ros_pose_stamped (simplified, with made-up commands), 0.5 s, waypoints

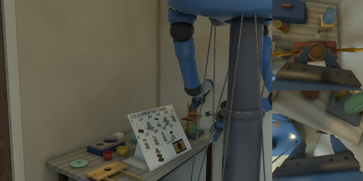R 329 -135 63, 40 13 -91, 88 -32 34, 83. L 552 -96 195, 46 26 -85, 50 -87 0, 50. Base. Camera -1050 735 531, 96 -24 -11, -25 -97 0
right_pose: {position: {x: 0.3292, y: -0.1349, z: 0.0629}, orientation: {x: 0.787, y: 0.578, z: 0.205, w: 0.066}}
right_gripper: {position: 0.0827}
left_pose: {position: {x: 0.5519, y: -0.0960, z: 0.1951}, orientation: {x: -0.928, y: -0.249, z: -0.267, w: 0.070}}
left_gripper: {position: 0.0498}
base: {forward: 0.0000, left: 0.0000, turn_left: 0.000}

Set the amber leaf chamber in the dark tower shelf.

right_pose: {position: {x: 0.3292, y: -0.1349, z: 0.0630}, orientation: {x: 0.787, y: 0.578, z: 0.205, w: 0.066}}
left_pose: {position: {x: 0.5519, y: -0.0964, z: 0.1834}, orientation: {x: -0.929, y: -0.248, z: -0.267, w: 0.070}}
left_gripper: {position: 0.0394}
base: {forward: 0.0000, left: -0.0001, turn_left: 0.000}
